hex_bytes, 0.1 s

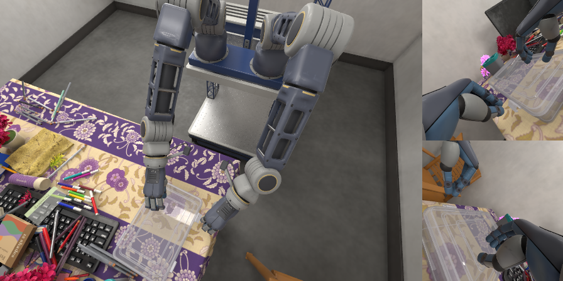R -156 597 124, -2 94 -33, -6 -33 -94, 22, tips 13 22 104, 18 57 105, 3 56 105, -10 57 102. L -25 599 71, -38 92 -10, 59 32 74, 0, tips 13 -34 105, 18 -43 106, 3 -43 106, -11 -43 103. Camera 678, -1 88 48, 100 2 0

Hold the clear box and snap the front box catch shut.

8007E883D800800800BAD800800800800800800800800800800800800805809839800800800FFF80B7767CF8018467E68008317F2800800800
